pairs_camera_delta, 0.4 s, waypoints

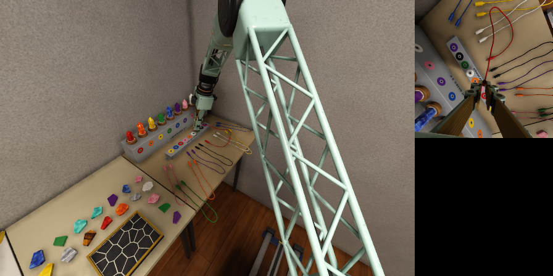R -69 -76 1060, -22 72 66, 26 70 -67, 10. Base. Head -2 40. Camera 774, 0 -77 -64

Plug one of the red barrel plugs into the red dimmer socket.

position x=-57 y=+14 z=-16 rotation rx=+8.6 ry=+3.7 rz=-26.1 grip=-10 | base forward=+0 left=+0 turn_left=+0.0
